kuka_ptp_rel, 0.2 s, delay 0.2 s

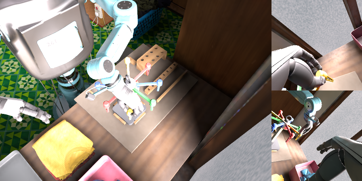R joints 58 86 -33 124 101 -50 -3, 447 -282 353, 26 22 -94, 72 61 34, 96, tips 15 -12 123, 21 106 124, 4 106 125. L joints 102 -1 -90 62 58 -90 86, 612 -3 266, 0 0 -100, -92 -40 0, 15, tips 15 -31 124, 21 -61 125, 4 -61 125. Torso joints 322. Base. Camera 878 -238 991, -37 37 -85, 68 73 2

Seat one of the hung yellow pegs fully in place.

R: PTP_REL {A1 0.03, A2 -0.11, A3 0.00, A4 -0.04, A5 -0.08, A6 -0.08, A7 0.05}
L: PTP_REL {A1 -0.05, A2 0.10, A3 0.03, A4 -0.29, A5 -0.04, A6 0.21, A7 -0.33}
L: GRIP(0.1)
L: SET_thumb({thumb_x 0.0, thumb_y 6.2, thumb_z 1.6})
L: SET_index({index_x 0.3, index_y -4.3, index_z 1.1})
L: SET_middle({middle_x -0.1, middle_y -1.2, middle_z 0.6})
